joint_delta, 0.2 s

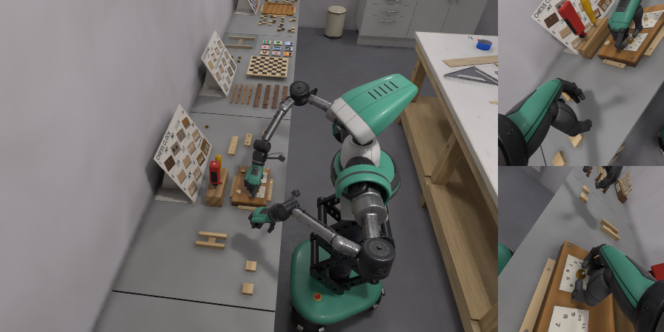R joints 107 36 -118 105 105 -32 -19, 447 -2 904, 2 -1 -100, 21 98 -1, 15, tips 17 26 107, 17 68 108, 7 44 74, -10 40 66, -21 39 59. L joints 52 99 -49 137 81 -49 20, 391 267 994, 0 0 -100, -91 42 0, 44, tips 15 -17 124, 24 -77 125, 7 -77 125, -10 -40 66, -21 -39 59. Torso joints 269. Base. Camera 334 1166 2155, 9 -73 -68, -99 -13 1

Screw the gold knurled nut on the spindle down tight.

R404485616404630339174501t500500500i500500500m500500500r500500500l500500500 L502503501500505500497499t500499500i500501500r500500500l500500500 T499 B500500500
